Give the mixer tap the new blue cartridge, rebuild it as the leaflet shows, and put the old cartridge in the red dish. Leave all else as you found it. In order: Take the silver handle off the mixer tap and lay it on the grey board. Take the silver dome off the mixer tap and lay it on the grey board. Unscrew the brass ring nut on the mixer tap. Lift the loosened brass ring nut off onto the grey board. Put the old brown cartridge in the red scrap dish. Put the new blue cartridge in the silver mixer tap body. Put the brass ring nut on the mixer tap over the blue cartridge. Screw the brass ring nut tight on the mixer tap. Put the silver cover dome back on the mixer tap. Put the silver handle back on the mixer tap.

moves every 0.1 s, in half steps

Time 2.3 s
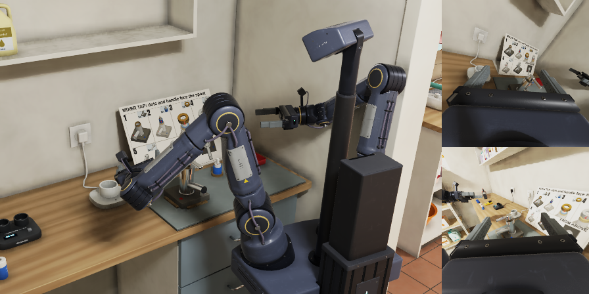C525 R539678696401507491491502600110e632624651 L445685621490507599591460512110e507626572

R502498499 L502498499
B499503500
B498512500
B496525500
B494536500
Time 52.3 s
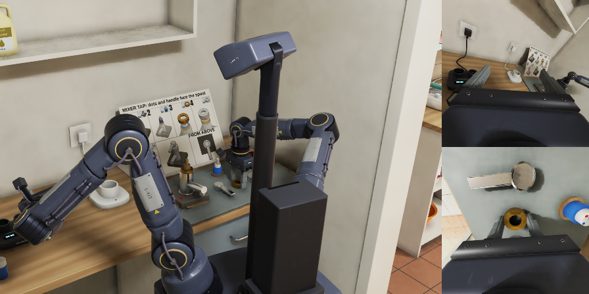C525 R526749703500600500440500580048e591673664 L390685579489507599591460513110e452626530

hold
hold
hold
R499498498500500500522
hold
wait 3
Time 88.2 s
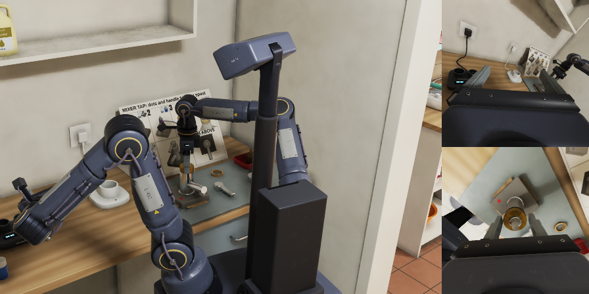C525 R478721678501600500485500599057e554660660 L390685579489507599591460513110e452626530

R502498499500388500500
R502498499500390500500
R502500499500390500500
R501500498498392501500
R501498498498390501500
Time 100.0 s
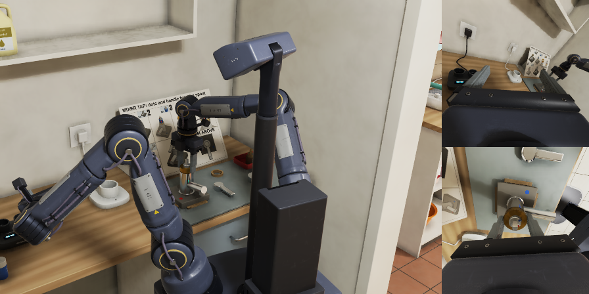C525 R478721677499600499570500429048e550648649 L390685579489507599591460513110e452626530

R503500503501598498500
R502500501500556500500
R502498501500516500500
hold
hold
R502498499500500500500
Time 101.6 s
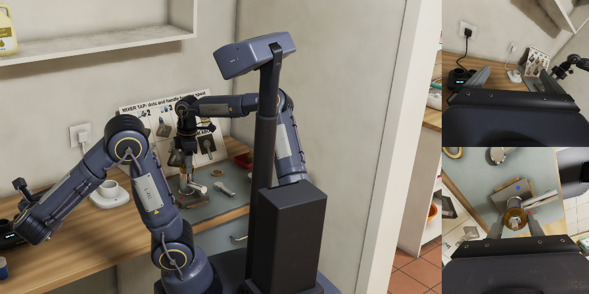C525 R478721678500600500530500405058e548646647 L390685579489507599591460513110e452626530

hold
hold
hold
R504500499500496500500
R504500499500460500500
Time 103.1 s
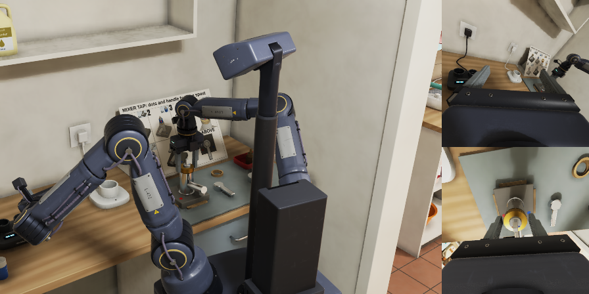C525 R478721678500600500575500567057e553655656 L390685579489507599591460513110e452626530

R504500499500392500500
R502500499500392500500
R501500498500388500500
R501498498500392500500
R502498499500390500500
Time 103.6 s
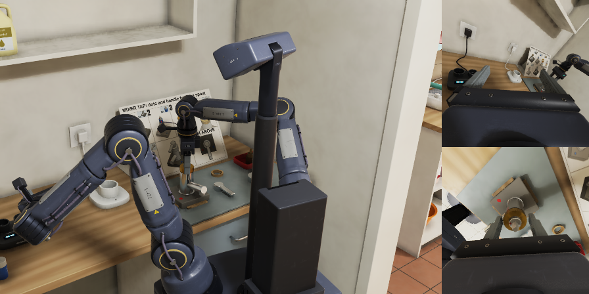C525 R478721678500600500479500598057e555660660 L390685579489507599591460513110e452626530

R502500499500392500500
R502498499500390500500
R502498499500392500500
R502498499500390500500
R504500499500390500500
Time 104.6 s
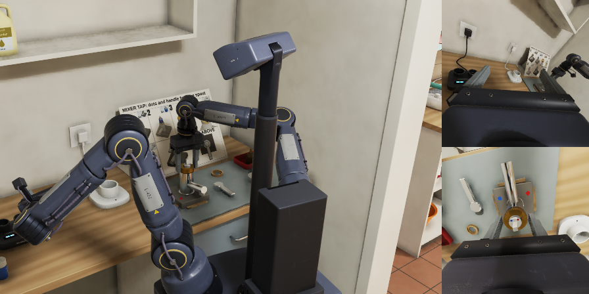C525 R478721678500600500418500443057e555670666 L390685579489507599591460513110e452626530

hold
R502498499
R502498499500500500460
R501498498500500500460
R501498498500500500460
hold
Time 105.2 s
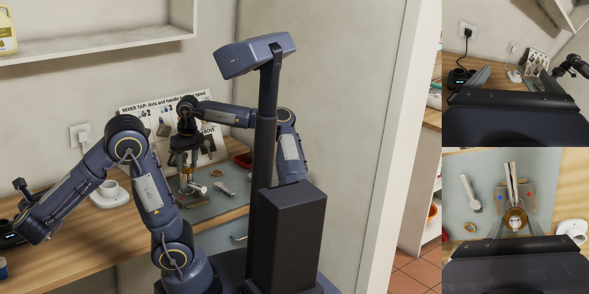C525 R478721678500600500419500441048e555670666 L390685579489507599591460513110e452626530

R502500499500500500490
R502500499500500500490
R502500499500504500490
R502500499500538500500e498500501
R502500499500582500500
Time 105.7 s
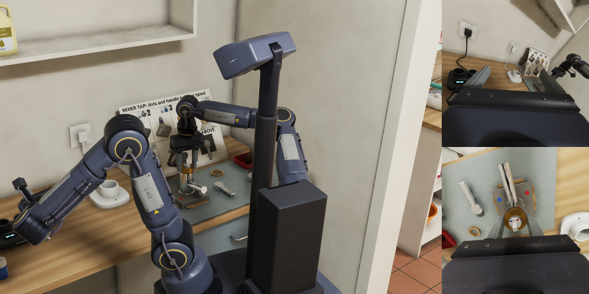C525 R478721678500600500409500458047e555670666 L390685579489507599591460513110e452626530

R502500499500604500500
R502500499500608500500
R502500499500608500500
R502500499500610500500
R502500499500610500500
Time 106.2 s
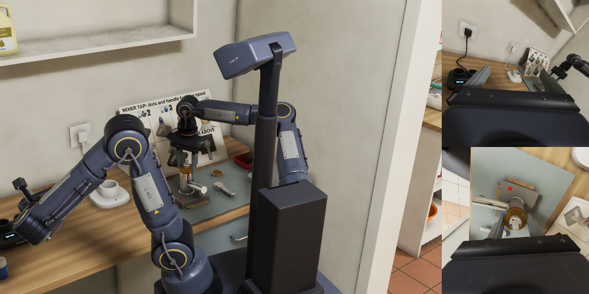C525 R478721678500600500418500557047e555665663 L390685579489507599591460513110e452626530

R502500499500608500500
R500500500500610500500
R500500500499608498500
R500500500500610500500
R500500500500608500500
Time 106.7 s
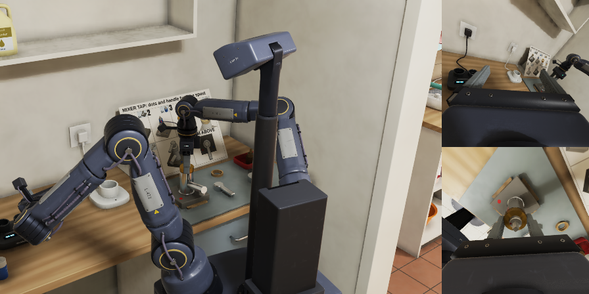C525 R478721678500600500509500600047e554659659 L390685579489507599591460513110e452626530

R501500502502608499500e497488490
R501500502502606501500
R501500502502610501500
R501500502502606499500
R501500502502594499500
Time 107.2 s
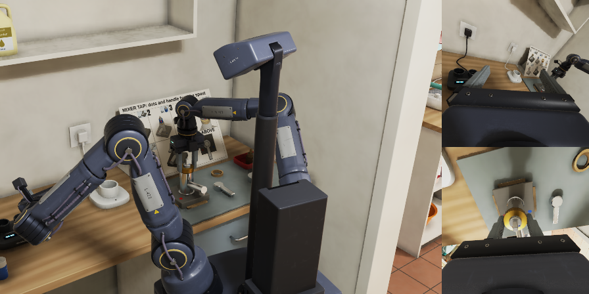C525 R478721677500600499589500545047e553654656 L390685579489507599591460513110e452626530

R501500502502574499500
R502500501502566499500
R502500501502562499500
R502500501502562499500
R502500501501562498500
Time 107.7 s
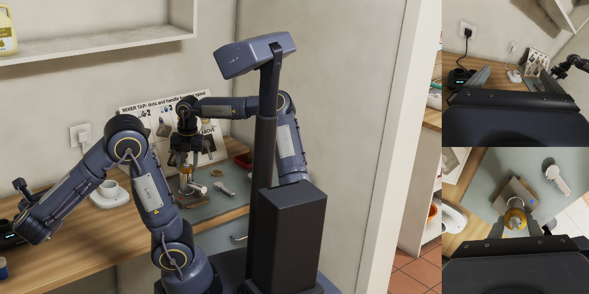C525 R478722677500600500599500485047e552651653 L390685579489507599591460513110e452626530

R502500501499564498500
R502500501499564498500
R502498499500492500500
R501498498501468502490
R501498498501488502490
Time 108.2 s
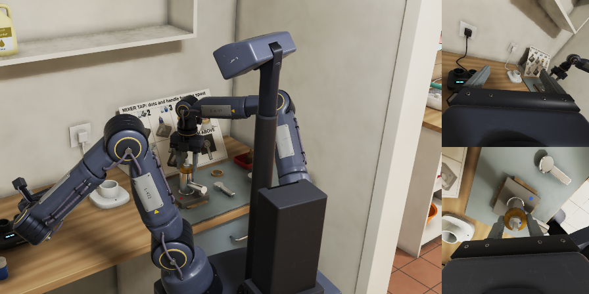C525 R478722678500600500596500471047e551650652 L390685579489507599591460513110e452626530

R501498498500498500490
hold
R501498498500498500523
hold
hold
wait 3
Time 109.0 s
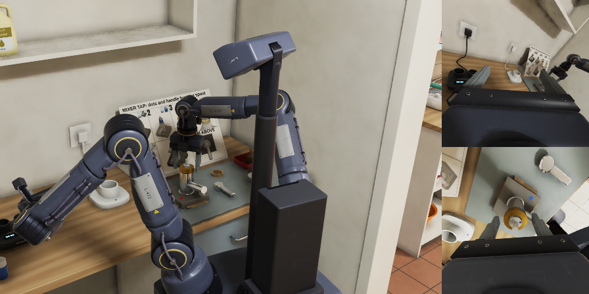C525 R478721677500600499596500471070e551650652 L390685579489507599591460513110e452626530

hold
hold
R504476499500500500510
R504450499
R504426501
R510420505502498501500
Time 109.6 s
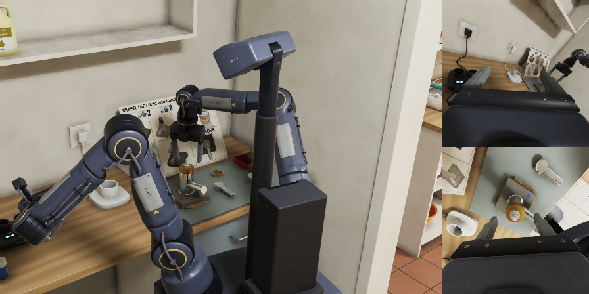C525 R479710678500600500596500472080e552648650 L390685579489507599591460513110e452626530

R540450522506494500500
R572490539510488499500
R587518547513484500500
R587530547515482500500
R589534549515482500500
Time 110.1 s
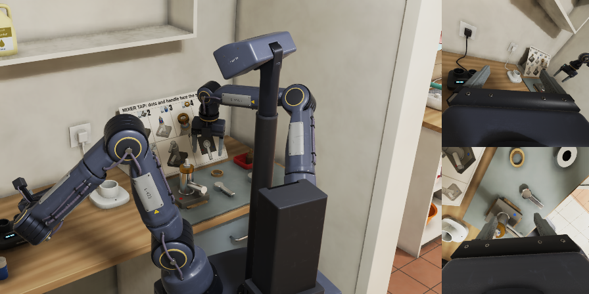C525 R498711689499599511599503485080e566643647 L390685579489507599591460513110e452626530

R585534548515482500500
R582534547515484500500
R584534546515484500500
R587534547515484500500
R585534548513484500500
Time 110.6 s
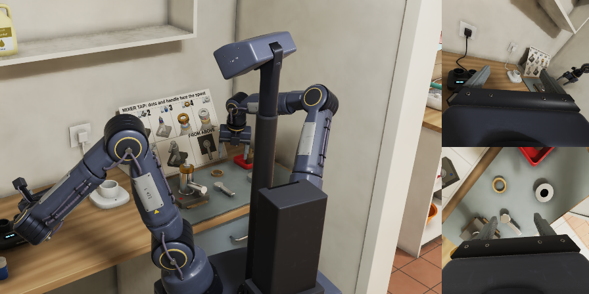C525 R521720703496597523600504501080e581642643 L390685579489507599591460513110e452626530

R582534547513482500500
R580536545515482500500
R570540538515484500500
R555546530515484500500
R538548522515484500500
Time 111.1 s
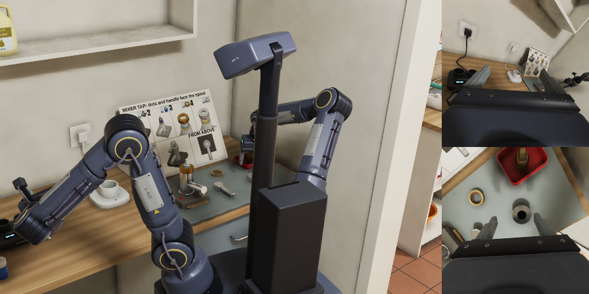C525 R539732714491593535598503518080e591643641 L390685579489507599591460513110e452626530

R525546515515484500500
R512538507515482502500
R505528503515484500500
R502514501508490500500
hold
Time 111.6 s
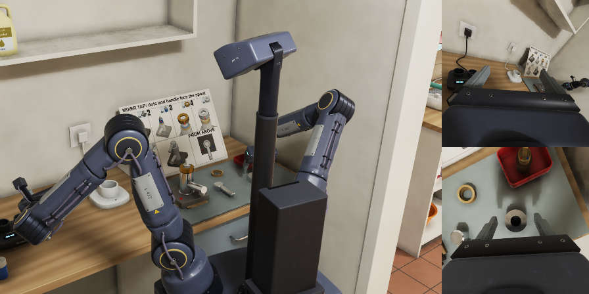C525 R542740716486589543595500531080e594645642 L390685579489507599591460513110e452626530

R499498498
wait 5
R499500498
hold
hold
R501498498
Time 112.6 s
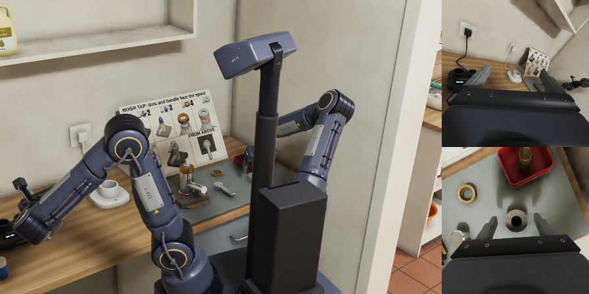C525 R541740716486589543595500531080e594645642 L390685579489507599591460513110e452626530

R501508498
R501526498
R501536498
R502532499
R501522498
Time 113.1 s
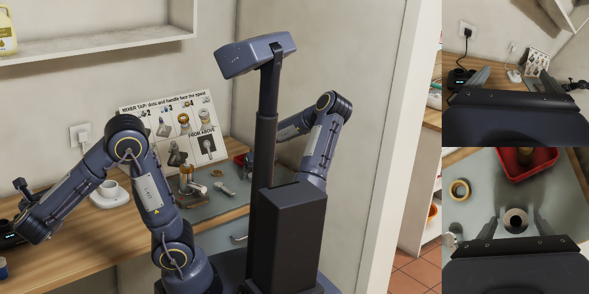C525 R541747716486589542595500531080e593648645 L390685579489507599591460513110e452626530

hold
hold
R500498500
hold
R502498499500500500460
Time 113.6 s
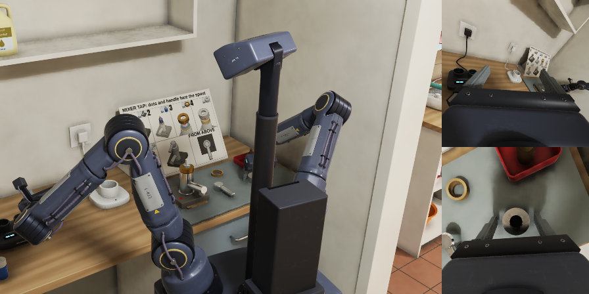C525 R541748716486589543595500531080e592648646 L390685579489507599591460513110e452626530

R502498499500500500460
R501498498502500499460
hold
hold
R500498500501500502460
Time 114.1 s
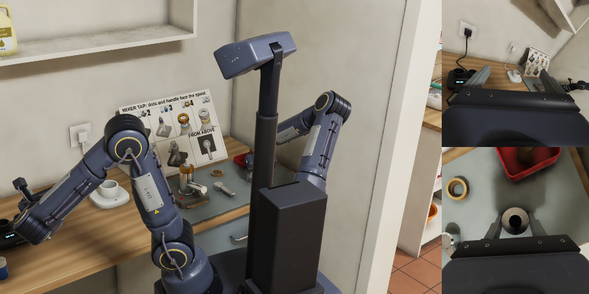C525 R541748716486589543595500531056e592648646 L390685579489507599591460513110e452626530

R500498500501500502460
R502500499500500500490
R502500499500500500490
R501500498500500500490
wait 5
R502474499
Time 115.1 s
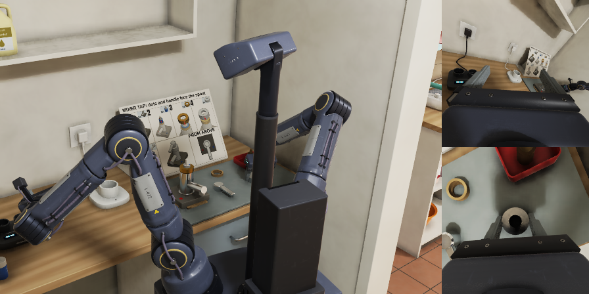C525 R541748716486589543595500531056e592648646 L390685579489507599591460513110e452626530

R500446500
R497418497500496500500
R490406493500490500500
R469406480500488500500
R447416470500488500500
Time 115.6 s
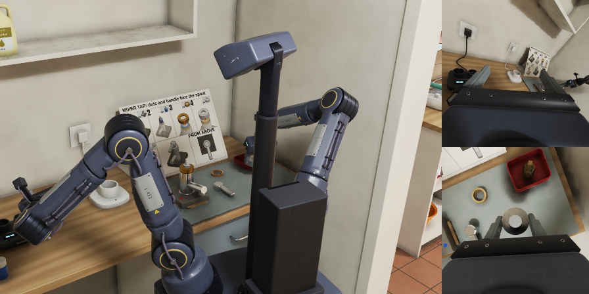C525 R538728714483589542593500536056e595641636 L391685579489507599591460513110e452626530

R426434459500488500500
R414454450500490500500
R410464447500490500500
R409466445500488500500
R410468447498488501500
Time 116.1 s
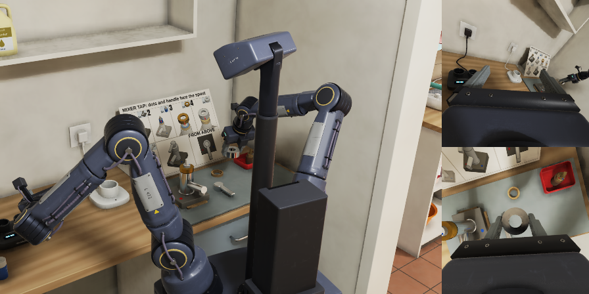C525 R515714701479589541589500546056e588637634 L390685579489507599591460513110e452626530

R409466445498488501500
R411468445500488500500e466504520
R411468447501488502500
R410468447501488502500
R414474450500490500500
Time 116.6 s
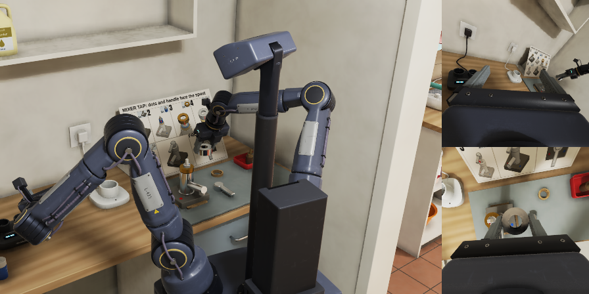C525 R490706686475589537583500556056e577638639 L390685579489507599591460513110e452626530

R424494455500490500500
R444520466501488502500
R472538481
R493546492
R501540498
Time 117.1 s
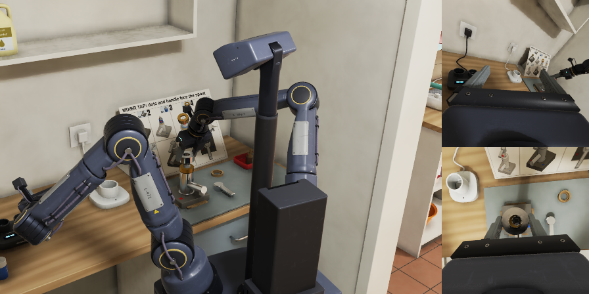C525 R477712679472589536579500561056e568640644 L390685579489507599591460513110e452626530

R504528501
R504514499
hold
hold
R502498499
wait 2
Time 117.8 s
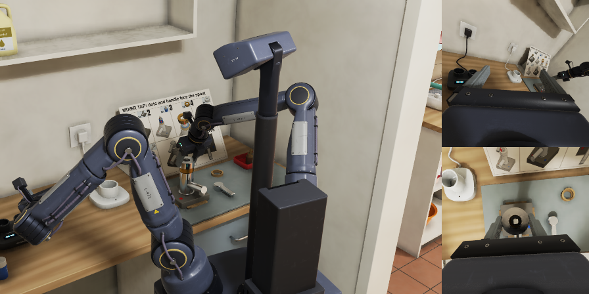C525 R477716679472589536579501561056e568641645 L390685579489507599591460513110e452626530

R502502499
R502506499
R502508499
R502510499
R502512499
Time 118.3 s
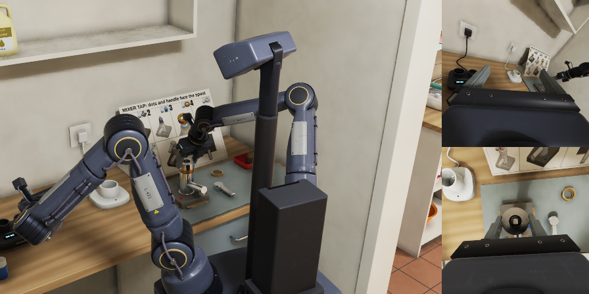C525 R477718679472589536579500561056e567642645 L390685579489507599591460513110e452626530

R500516500
R502510499
R500508500
R502510499
R500516500
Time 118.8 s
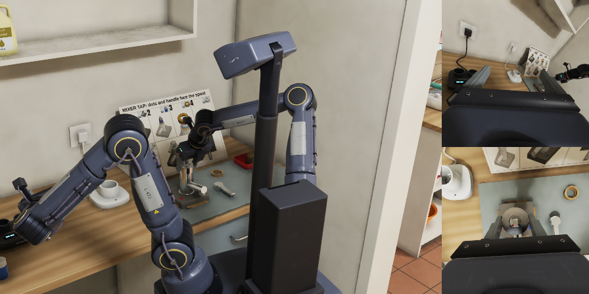C525 R477721679472589536579500561056e567642646 L390685579489507599591460513110e452626530

R500492500
hold
hold
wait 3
R500498500
R499498502502500499500
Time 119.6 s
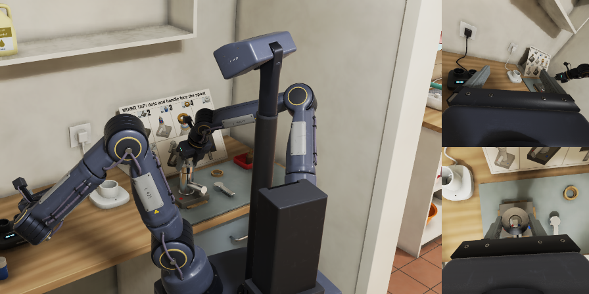C525 R477720679472589535579501561056e567642646 L390685579489507599591460513110e452626530

R496498501
R496498499
R497498497
R498498494
R500498494
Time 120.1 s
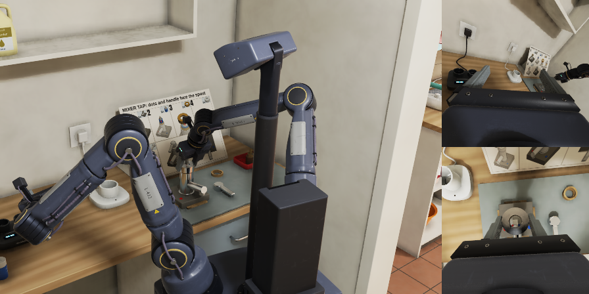C525 R477720679472589536579500561056e566642646 L390685579489507599591460513110e452626530

R503498495
R503498497
R504498501
hold
R501500504
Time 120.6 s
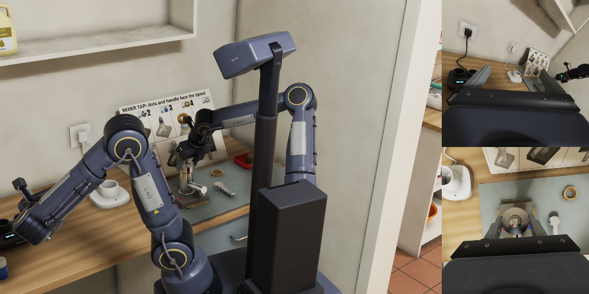C525 R477720679472589536579500561056e567642645 L390685579489507599591460513110e452626530

R499500504
R497498503
R496498501
R500500500
R499502498
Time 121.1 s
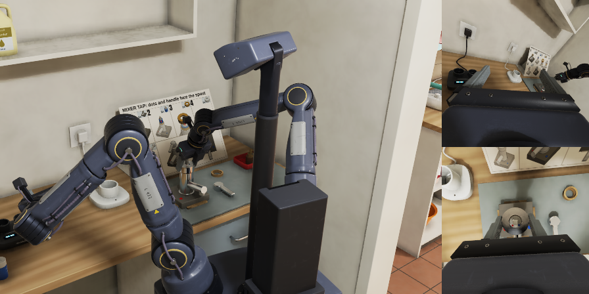C525 R477720679472589536579500561056e566642646 L390685579489507599591460513110e452626530

R501508498
R499510498
R500506500
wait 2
R500500500
R498494501
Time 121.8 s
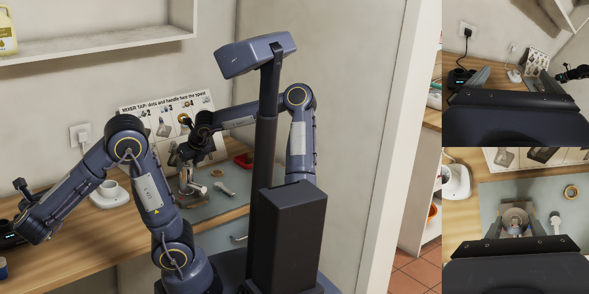C525 R477721679472589536579500561056e566642646 L390685579489507599591460513110e452626530

hold
hold
R498494501500500500516
R498496501
hold
hold
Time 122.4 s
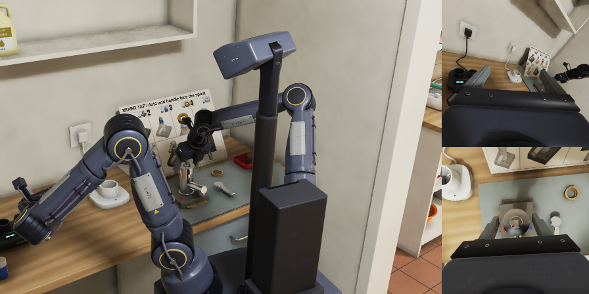C525 R477721679472589536579500561072e566642646 L390685579489507599591460513110e452626530

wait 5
R504498499
hold
R504498499
hold
hold
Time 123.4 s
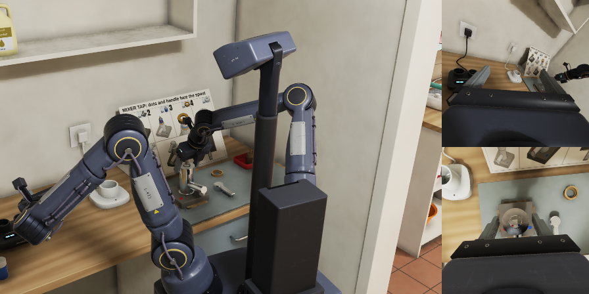C525 R477721679472589536579500561072e566642646 L390685579489507599591460513110e452626530

R502474499502500501503
R502446501
R509422502500500500500
R519418507
R547454526500500500495
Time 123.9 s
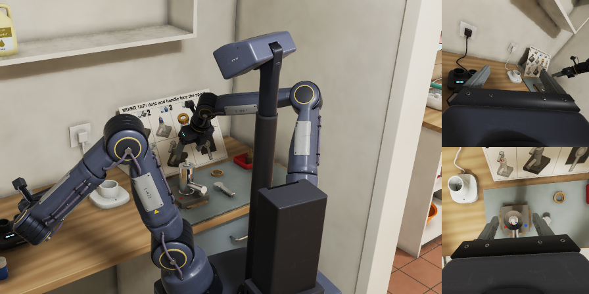C525 R480704680472589537579500561075e570639641 L390685579489507599591460513110e452626530

R578500544
R592530552
R592542550500500500505
R577558542
R562574534
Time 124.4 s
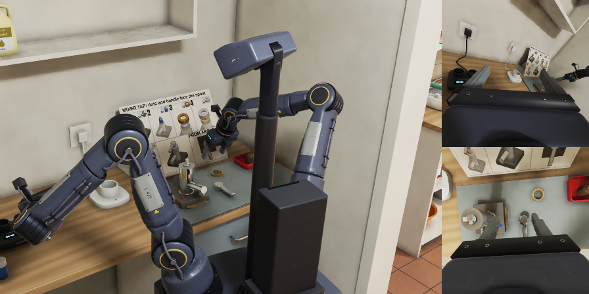C525 R502716694472589536579500561070e584639638 L390685579489507599591460513110e452626530

R542582521
R524582510499500498500
R509574504
R502560499500500500500
R501546498
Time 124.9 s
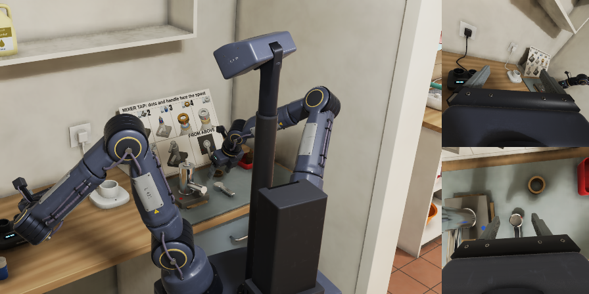C525 R506736696473589536579500562070e584644645 L390685579489507599591460513110e452626530

R503534497
R501516498
R501504498
hold
hold
R502518499
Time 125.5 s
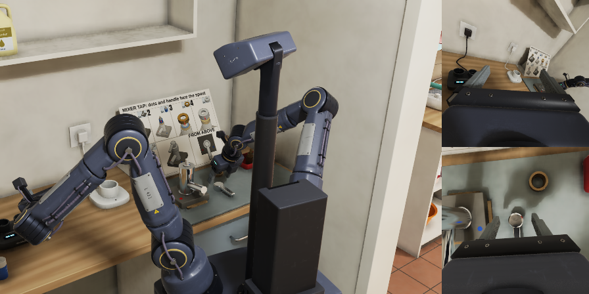C525 R506740696473589536579500561070e582645647 L390685579489507599591460513110e452626530

R502536499
R500536500
R502526499
R502514499
hold
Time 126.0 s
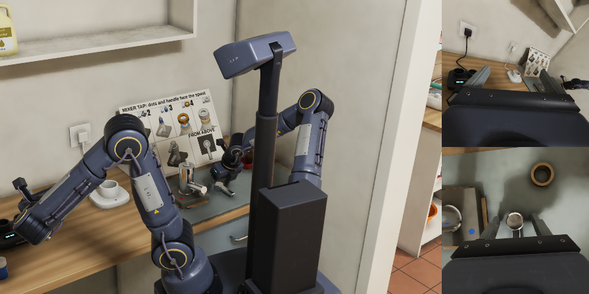C525 R507748696473589536579500561070e580648650 L390685579489507599591460513110e452626530

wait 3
R501500498500500500460
R501500498500500500460
R501498498500500500460
R502498499500500500460
R502498499500500500460
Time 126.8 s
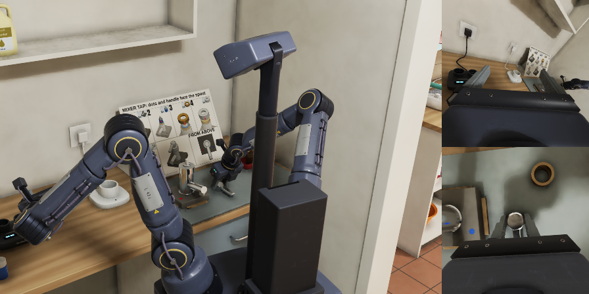C525 R506748696473589536579500561038e580648650 L390685579489507599591460513110e452626530

R502500499500500500462
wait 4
R502472499e515496494
R502444499
R502416499498500501500
R499402496496500501500
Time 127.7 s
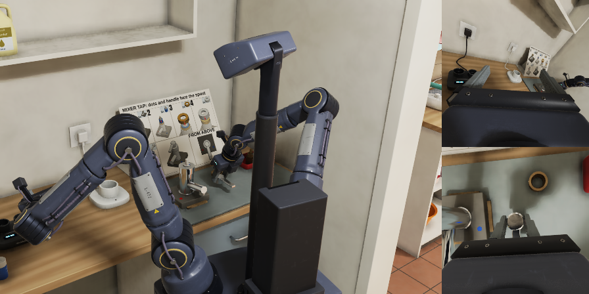C525 R507737696473589535579500561037e584645646 L390685579489507599591460513110e452626530

R496392495496500501500
R490394493496500501500
R470402482496500501500
R447412470496500501500
R429436458
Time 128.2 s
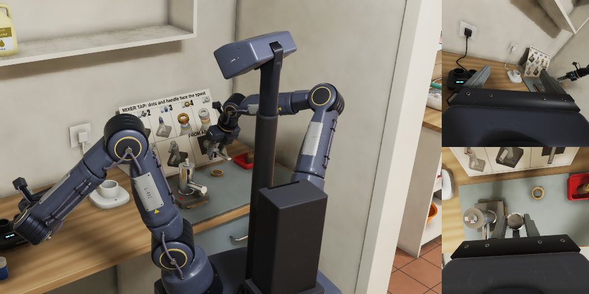C525 R500710692472590532579503561037e584639639 L390685579489507599591460513110e452626530

R418454453498500501500
R418466453496500501500
R429480458496500501500
R447502468496500501500
R464522477496500501500
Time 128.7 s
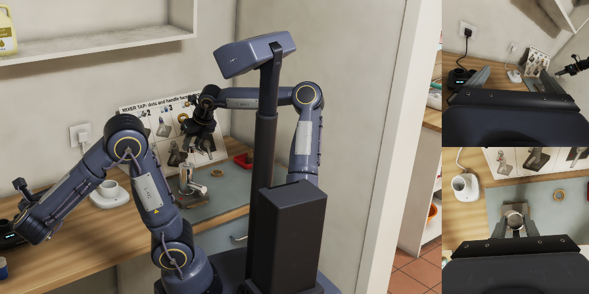C525 R479703681472591529579505561037e571640643 L390685579489507599591460513110e452626530

R485528490
R496524495
R501512498
hold
hold
R504500499
